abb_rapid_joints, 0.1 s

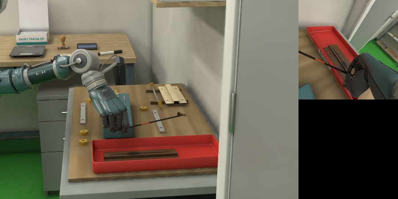R joints 1 25 20 99 5 -76 48, 474 -470 76, 14 10 -99, 49 -87 -2, 0, tips 18 37 105, 19 56 107, 6 45 62, -10 43 56, -22 42 51. Torso joints 792. Base. Camera 415 -1785 623, 10 94 -32, 99 -11 0
MoveAbsJ [0.9,25.3,20.3,99.3,4.8,-76.3,48.5], vmax, fine, tool0;
g_MoveTo 0.0;
Set_thumb [17.7,36.7,104.6];
Set_index [18.6,56.3,107.4];
Set_middle [6.1,44.9,62.4];
Set_ring [-10.1,43.0,55.9];
Set_little [-22.1,42.0,51.0];
Set_torso [792.2];
Set_base [0.0,0.0,0.0];

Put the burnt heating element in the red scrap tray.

MoveAbsJ [6.8,22.6,22.4,92.0,-8.2,-78.6,61.0], vmax, fine, tool0;
Set_thumb [20.7,57.8,92.5];
Set_index [24.6,33.5,88.5];
Set_middle [6.1,44.9,62.3];
Set_ring [-10.2,43.3,55.6];
Set_little [-21.5,41.7,51.1];
Set_base [0.1,0.1,0.0];
